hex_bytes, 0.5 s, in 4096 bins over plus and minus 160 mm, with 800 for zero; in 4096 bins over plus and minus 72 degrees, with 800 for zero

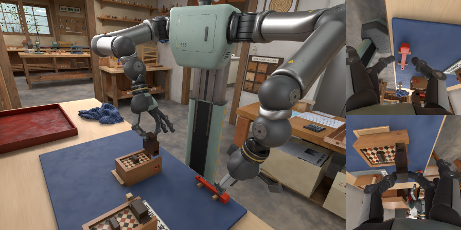R -64 309 587, 27 91 -31, 78 -2 62, 17, tips 0 -19 144, 23 77 145, 0 15 146, -23 79 144. L 176 387 433, -19 94 29, -77 4 -63, 37, tips 0 28 145, 23 -100 131, 0 -27 147, -23 -103 129. Base. Camera 460, 2 37 93, 100 -5 0

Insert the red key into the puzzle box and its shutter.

8A47F89387F17F77F5FC78008008008008008008008008008008008008BF81B95C800800800CA88007AE7FC8008058048008617F58007FD7FD800800800
